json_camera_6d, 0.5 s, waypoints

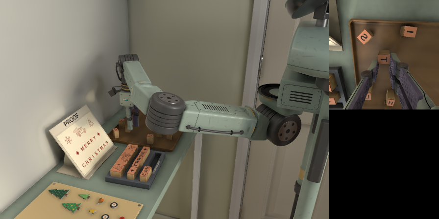R -131 56 1256, 0 91 42, 28 -41 87, 21. Base. Camera 633, 0 -91 -42
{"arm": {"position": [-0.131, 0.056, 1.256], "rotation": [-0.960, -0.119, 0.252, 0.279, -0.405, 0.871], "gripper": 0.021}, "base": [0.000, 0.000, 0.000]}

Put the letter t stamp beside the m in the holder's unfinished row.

{"arm": {"position": [-0.121, 0.025, 1.215], "rotation": [-0.993, -0.053, 0.108, 0.120, -0.433, 0.894], "gripper": 0.000}, "base": [0.000, 0.000, 0.000]}
